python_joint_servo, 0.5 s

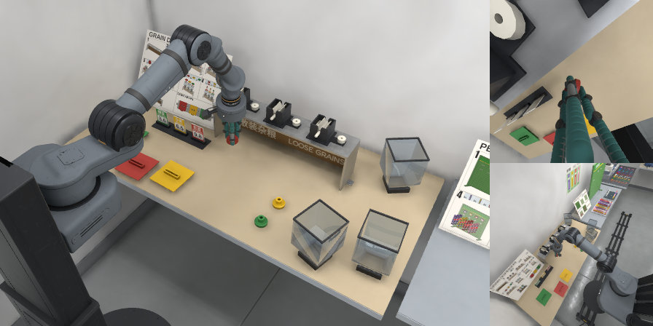R joints 17 -12 64 83 10 29 -32, 683 -48 101, 16 11 -98, 10 -99 -10, 25. Torso joints 859. Base. Camera -335 -767 1164, 61 40 -69, 54 -84 -1
arm.servo_j([0.292, -0.209, 1.123, 1.454, 0.169, 0.503, -0.560])
arm.gripper.move(0.025)
torso.move(0.859)
base.move(0.000, 0.000, 0.000)

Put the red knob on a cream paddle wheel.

arm.servo_j([0.044, -0.050, 0.999, 1.231, -0.244, 0.934, 0.227])
arm.gripper.move(0.000)
